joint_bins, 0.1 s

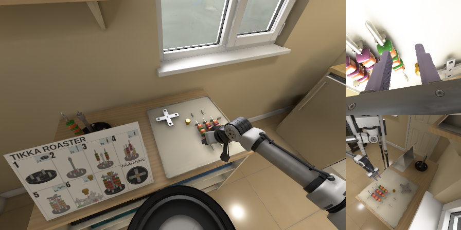R joints 95 93 -98 135 85 -57 19, 614 -106 104, 33 25 -91, -38 92 11, 34. Torso joints 667. Base. Head 8 47. Camera 249 11 658, 67 10 -73, 14 -99 0

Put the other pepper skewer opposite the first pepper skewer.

133 128 125 127 124 131 119 79 129 128 128 128 128 128
